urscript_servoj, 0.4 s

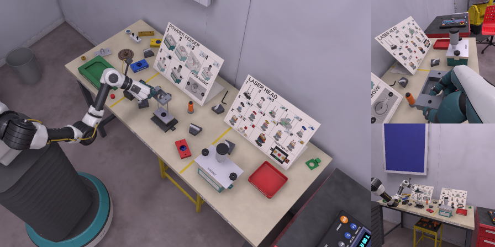R joints 36 8 94 -39 -94 103, 571 -416 255, 68 -19 -71, -27 -96 0, 10, tips 15 29 124, 15 63 126, 7 45 63, -11 43 56, -22 42 51. Torso joints 390. Base. Camera -224 -1065 1503, 47 28 -84, 51 -86 0
servoj([0.6318, 0.1427, 1.6325, -0.6847, -1.6354, 1.7963])
rq_move(229)
set_thumb([0.015, 0.029, 0.124])
set_index([0.015, 0.063, 0.126])
set_middle([0.007, 0.045, 0.063])
set_ring([-0.011, 0.043, 0.056])
set_little([-0.022, 0.042, 0.051])
set_torso([0.390])
set_base([0.000, 0.000, 0.0000])

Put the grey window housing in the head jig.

servoj([0.6502, 0.1318, 1.5603, -0.6970, -1.5952, 1.8209])
rq_move(255)
set_thumb([0.016, 0.055, 0.114])
set_index([0.021, 0.034, 0.113])
set_ring([-0.011, 0.044, 0.055])
set_little([-0.021, 0.041, 0.051])
set_base([0.000, 0.000, 0.0001])
